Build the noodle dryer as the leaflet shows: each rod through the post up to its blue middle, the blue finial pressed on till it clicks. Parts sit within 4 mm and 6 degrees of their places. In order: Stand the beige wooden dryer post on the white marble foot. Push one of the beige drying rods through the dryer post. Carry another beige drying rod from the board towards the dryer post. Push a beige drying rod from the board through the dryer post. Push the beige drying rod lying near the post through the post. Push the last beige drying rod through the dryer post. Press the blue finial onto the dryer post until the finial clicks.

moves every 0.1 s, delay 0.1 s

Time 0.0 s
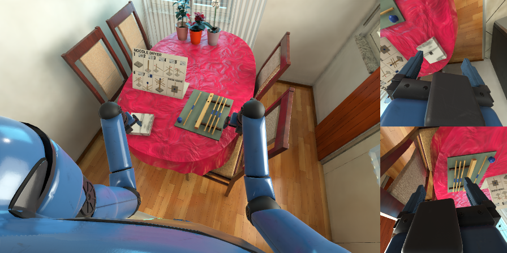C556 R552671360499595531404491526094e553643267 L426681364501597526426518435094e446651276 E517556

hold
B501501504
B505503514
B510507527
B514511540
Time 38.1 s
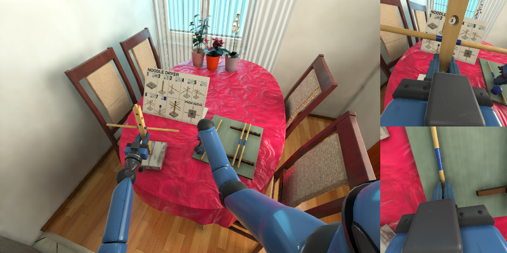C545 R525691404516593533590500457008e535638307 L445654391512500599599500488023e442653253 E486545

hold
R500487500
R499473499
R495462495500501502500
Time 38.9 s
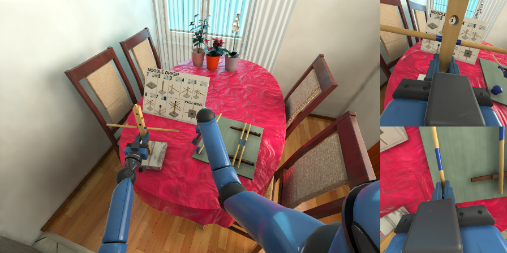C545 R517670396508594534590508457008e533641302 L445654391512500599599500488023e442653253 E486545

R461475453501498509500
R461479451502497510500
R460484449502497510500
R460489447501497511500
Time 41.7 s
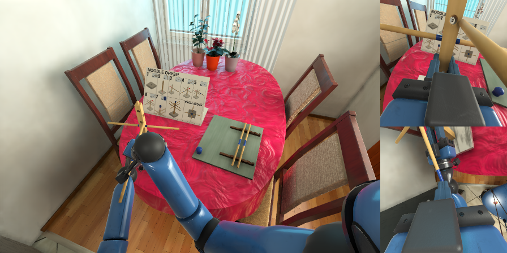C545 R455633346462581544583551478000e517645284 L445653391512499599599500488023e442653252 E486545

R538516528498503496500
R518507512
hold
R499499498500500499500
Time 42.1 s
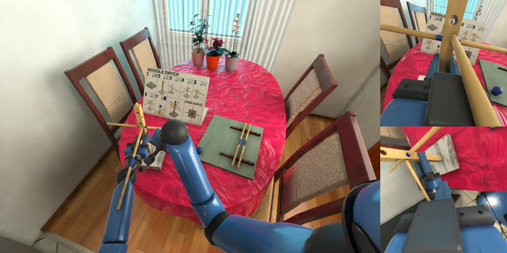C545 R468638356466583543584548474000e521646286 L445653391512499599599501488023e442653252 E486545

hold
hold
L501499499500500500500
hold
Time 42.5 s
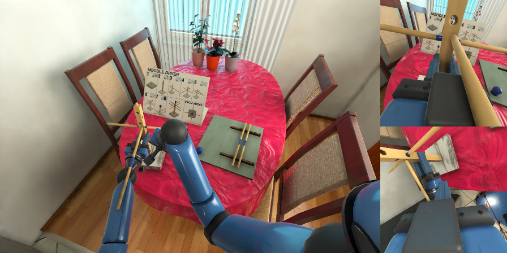C545 R468638356467584543584547474000e521646287 L445653391512498599599500488023e442653252 E486545

hold
hold
hold
R512504504500500498518
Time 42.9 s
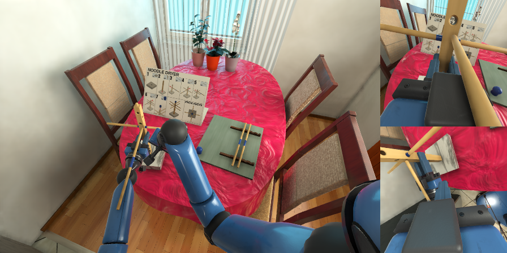C545 R468638356467584543584547474000e521646287 L445653391512498599599501488023e442653252 E486545

R524510510499501496500
R535515514499502495500
R544518516498502494500
R548519517498502493500
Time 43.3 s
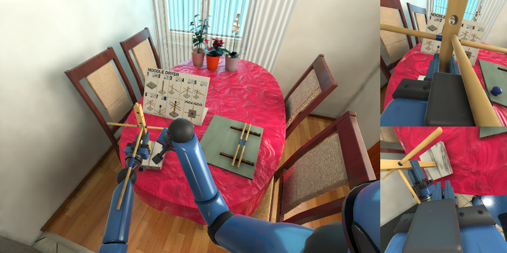C545 R482644362474587542587540472018e527648287 L445653391512498599599501488023e442653253 E486545

R548519518499503493500
R548519518499503493500
R548520517498502493500
R548520517498502493500
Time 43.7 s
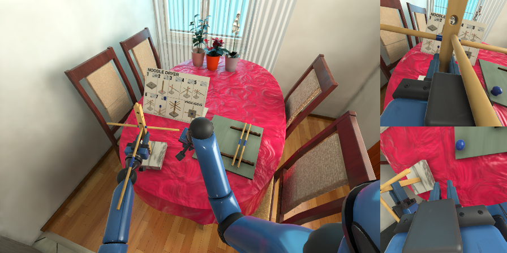C545 R504653370484590540590530468018e535649287 L445653391512498599599501488023e442653253 E486545

R548520516498502493500
R549519516498503493500
R549518516498503493500
R549518515499502493500
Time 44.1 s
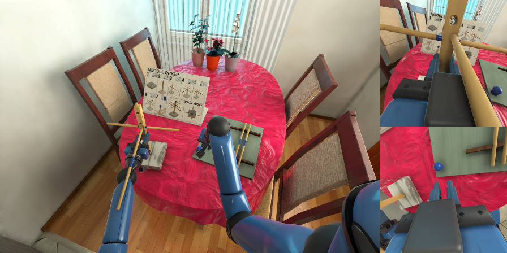C545 R526662378495593537591519464018e541649289 L445653391512498599599501488023e442653253 E486545

R549518515499502493500
R549519515498502493500
R547520516498502493500
R544523516499502493500
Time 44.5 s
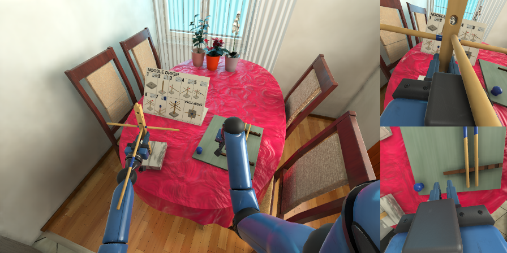C545 R545670384504594535592510461018e547648291 L445653391512498599599501488023e442653252 E486545

R539526515499502493500
R530522512499501494500
R520516508499500496500
R509508504500500498500
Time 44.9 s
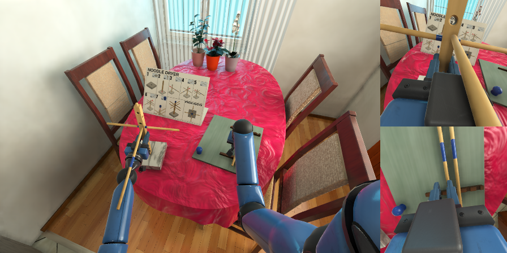C545 R560681390513594533591501459018e550647294 L445653391512498599599501488023e442653252 E486545

R502502501
hold
hold
R501509503
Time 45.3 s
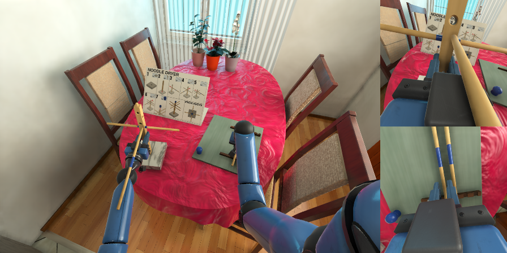C545 R562682390514593533591500459018e550647294 L445653391512498599599501488023e442653252 E486545

R502518506
R502519506
R502516505501501500500
R502509503
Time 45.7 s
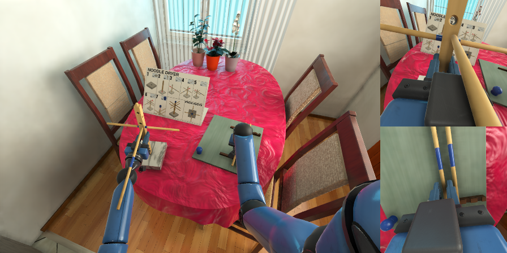C545 R562689393514593532591500459018e550647295 L445653391512498599599501488023e442653252 E486545

R501502501
hold
R500499500500500500482
hold
hold
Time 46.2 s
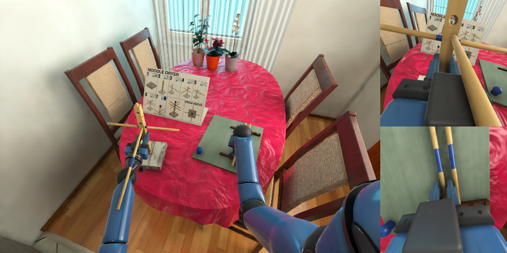C545 R563691394515593533591500458018e550646295 L445653391512498599599501488023e442653252 E486545

hold
hold
hold
hold
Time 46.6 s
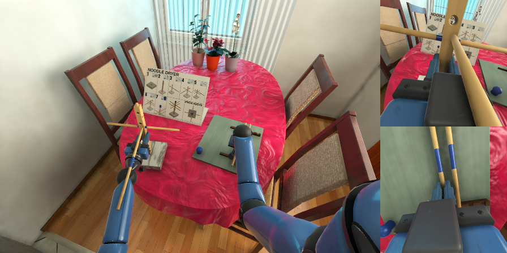C545 R563691394515593533591500459008e550646295 L445653391512498599599501488023e442653252 E486545

hold
R500487499
R499472499
R495461497
R489456493501499501500
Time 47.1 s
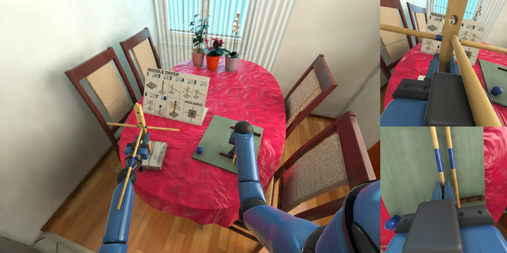C545 R562680393515593533591501458008e550646296 L445653391512498599599501488023e442653252 E486545

R479458487502499503500
R468464481503499505500
R462470476504499505500
R459474474504498505500
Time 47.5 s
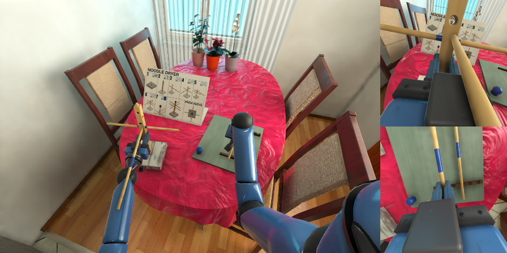C545 R547662384508592539591509461008e547648293 L445653391512498599599501488023e442653253 E486545

R456478473505498505500
R455481472505498505500
R455484471505498506500
R454486471505498506500
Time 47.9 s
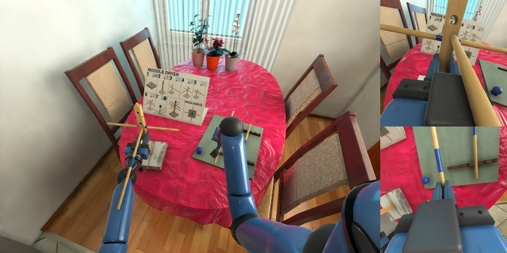C545 R530655373501589546591518464008e542651284 L445653391512498599599501488023e442653253 E486545

R454488470505497506500
R454489470505497506500
R454488470505497507500
R454488470505496507500
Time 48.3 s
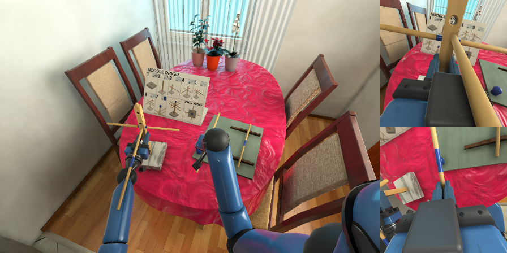C545 R510649360491585553591529469008e538654275 L445653391512498599599501488023e442653253 E486545

R455487470504495506500
R455485469504496506500
R455485468503496507500
R456484468503496508500
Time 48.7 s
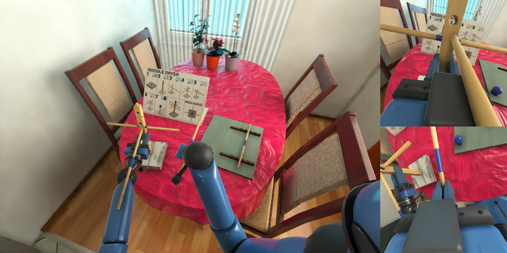C545 R490643347480580557589539477008e534655270 L445653391512498599599501488023e442653253 E486545

R457484467502496508500
R458484466501496509500
R457485467500495509500
R455487468499495508500
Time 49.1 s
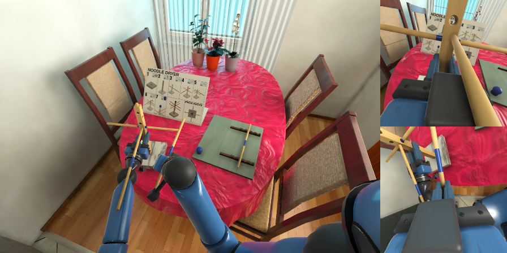C545 R471636332467575557585551483008e529654267 L445653391512498599599501488023e442653253 E486545

R451490473498494506500
R448495480496493504500
R448500491494493501500
R451504501493493498500
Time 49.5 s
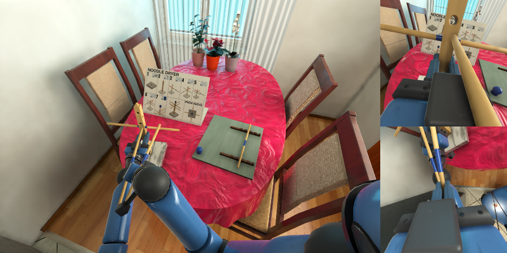C545 R448634323458576549583554487008e517650269 L445653391512498599599501488023e442653253 E486545

R461505507494494497500
R473504508496495498500
R487502505498497499500
hold
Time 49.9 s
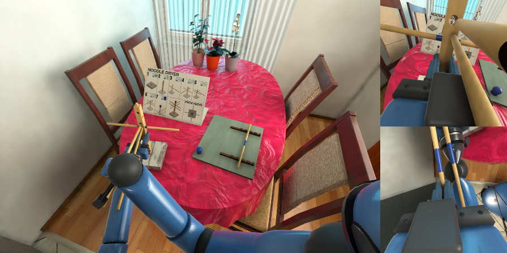C545 R436636326458581541586550489008e509645274 L445653391512498599599500488023e442653252 E486545

hold
hold
hold
R501497503499500500500
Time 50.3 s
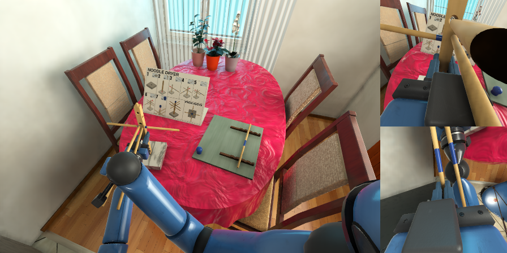C545 R436635326458581541586550490008e509645274 L445653391512498599599501488023e442653252 E486545

R502494507
R503496509499500499500
R502499510 L500500500
R501500511
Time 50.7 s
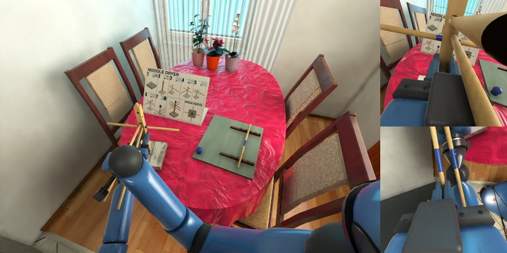C545 R437634330458582540586549489008e508644277 L445653391512498599599501488023e442653253 E486545

R501499511
R502499512
R503500516500500498500
R504501523500500495500
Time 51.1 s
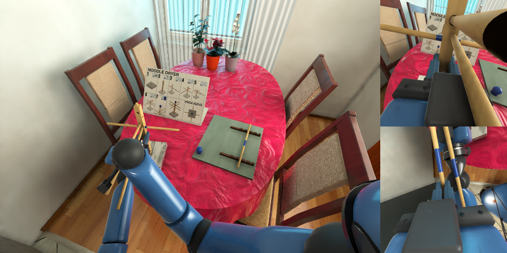C545 R437634336459582540587548489008e507643280 L445653391512498599599500488023e442653253 E486545

R504501529499500493500
R505500532499500492500
R505500534499500491500
R505500534499500489500
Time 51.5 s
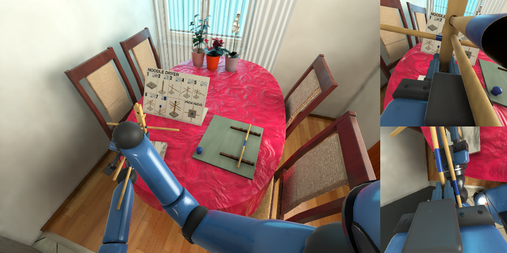C545 R439635350470587538592537488008e503636289 L445653391512498599599500488023e442653253 E486545

R506500533499500488500
R506500533499500489500
R505500533499500489500
R505500529499500490500
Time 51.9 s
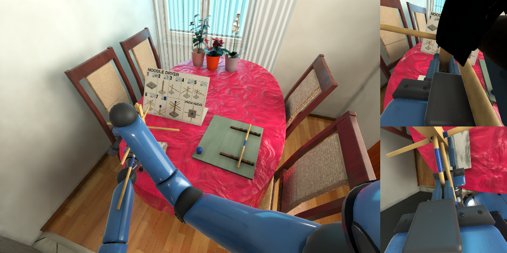C545 R441635365486592536597519488008e498626299 L445653391512498599599500488023e442653253 E486545

R504499524500499493500
R503499519500500495500
R503499514500500497500
R502499507
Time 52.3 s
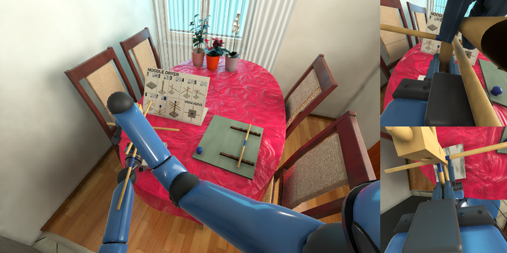C545 R443635375494594535599511488008e496619304 L445653391512498599599500488023e442653253 E486545

hold
hold
R500500499500500499510
hold
hold
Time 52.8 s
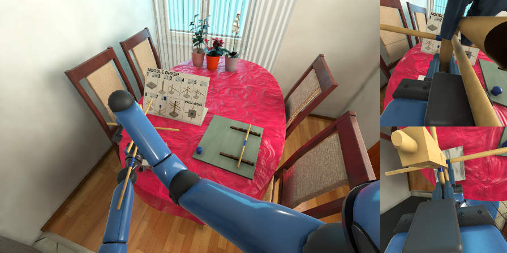C545 R443636375494594535599510489009e496619305 L445653391512498599599500488023e442653253 E486545

hold
hold
hold
R500497499
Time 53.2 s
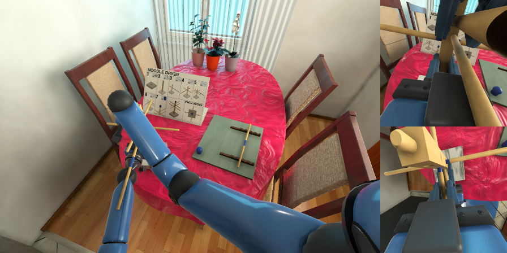C545 R443636375495594535599510489018e496619305 L445653391512498599599500488023e442653253 E486545

R501488496
R502480491500500501500
R504483485500499506500
R506491480499497512500
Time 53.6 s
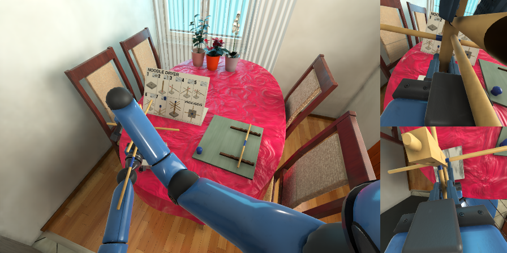C545 R443630372492593535599512489018e496620304 L445653391512498599599500488023e442653253 E486545

R509498478499496515500
R511502477499496517500
R511504476498495518500
R510504476498495518500
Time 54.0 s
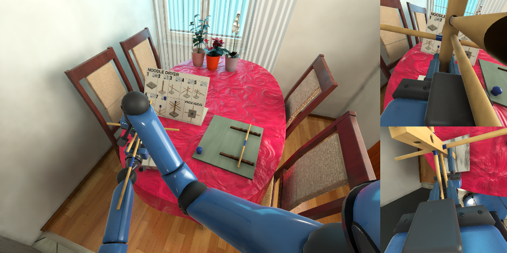C545 R447629362468589533593535495018e507633299 L445653391512498599599500488023e442653253 E486545

R509503476498495518500
R509504476498495517500
R505506481499496515500
R499510487499497511500
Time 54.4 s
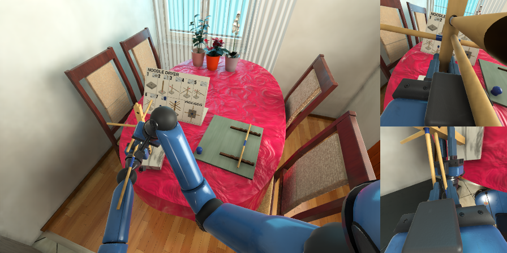C545 R451631351442577527580560501018e519643291 L445653391512498599599500488023e442653253 E486545

R493513495499498506500
R489514502
R492509503
hold
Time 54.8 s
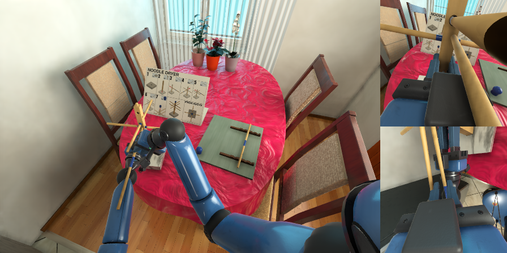C545 R448637351437574525576565501018e521646288 L445653391512498599599500488023e442653253 E486545

hold
hold
hold
R495506502500499501500
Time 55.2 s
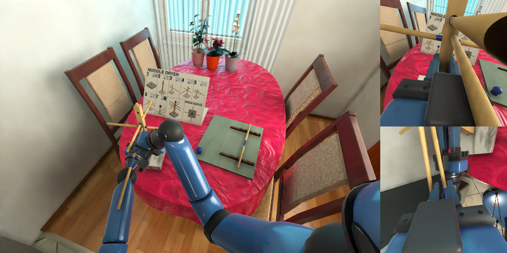C545 R448637351437574525576565501018e521646288 L445653391512498599599500488023e442653253 E486545

R490512503
R489513503
R491510503
R495506502
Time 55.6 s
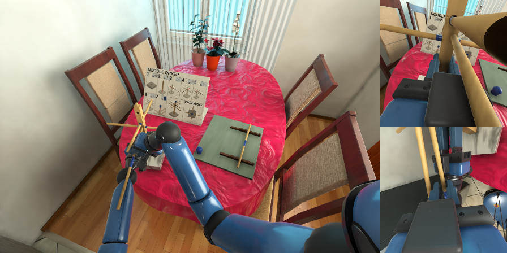C545 R444642352437573525576565502018e521646287 L445653391512498599599500488023e442653253 E486545

hold
hold
R500499499501500501482
hold
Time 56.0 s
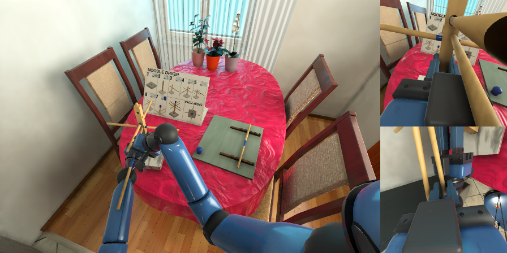C545 R443643353436573525576565502018e521646287 L445653391512498599599500488023e442653253 E486545

R500499500500500500500
hold
hold
hold
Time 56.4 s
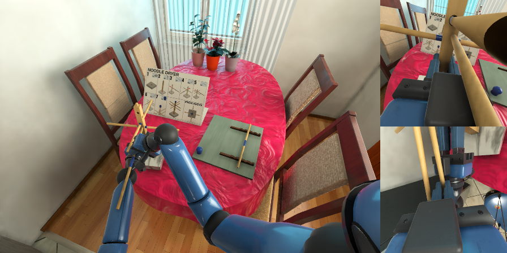C545 R443642353436573525575566502008e521646287 L445653391512498599599500488023e442653253 E486545

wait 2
R506494494
R511488489
R515483486
R518480486
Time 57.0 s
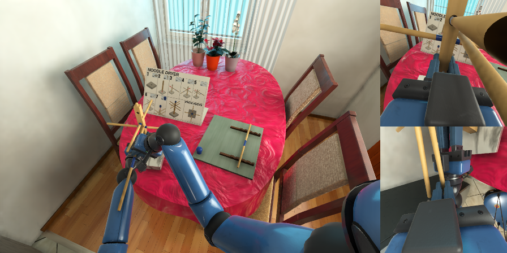C545 R446639350436573525575566502008e522647286 L445653391512498599599500488023e442653253 E486545

R522477487500503500500
R525475489500507500500
R524480496499512501500
R522487502499516502500
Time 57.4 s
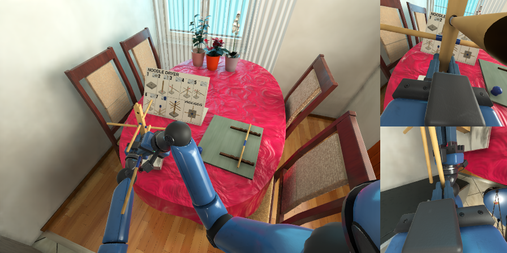C545 R456629345438572530575566497008e524647285 L445653391512498599599500488023e442653253 E486545

R522492507500517502500 L500500499
R523494511500518502500 L499501499
R524496514500518502500 L499502499
R526498516501517501500
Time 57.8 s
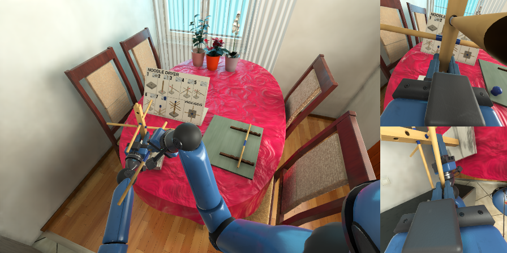C545 R466626349446570546569568477008e526649283 L445653391512498599599500488023e442653252 E486545

R527499517501517501500 L499503499
R527499517500518501500
R526500517500518501500
R525500517501517501500 L499502499
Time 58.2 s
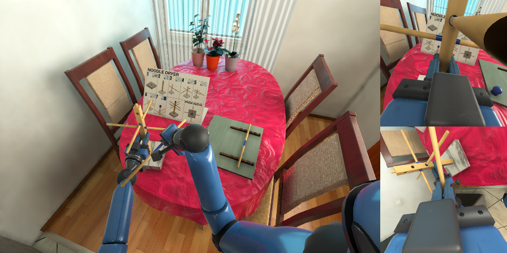C545 R478625356458569559559570459008e528650283 L445654391512498599599500488023e442653252 E486545

R525500517501517502500
R524500516500518502500
R523499517500518502500
R523499518500517502500
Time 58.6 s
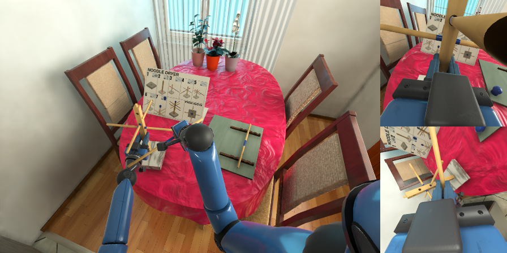C545 R489626364474568568544571446008e529650284 L445654390512497599599500488023e442653252 E486545

R522499518500517502500
R521499518501517503500
R520500518501517503500
R518501518500517502500
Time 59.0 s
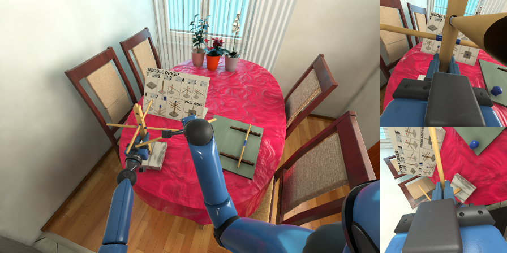C545 R499626373490567573525573437008e529648286 L445654390512497599599500488023e442653252 E486545

R514502516499518501500
R510503513500518501500
R505503510500517501500
R501501508500516501500
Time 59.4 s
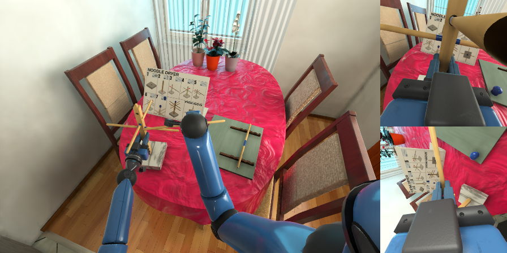C545 R504627380511568573503573432008e526646290 L445654390512497599599500488023e442653252 E486545

R498501505500514500500
R497500502501511500500
R498500500501506500500
hold
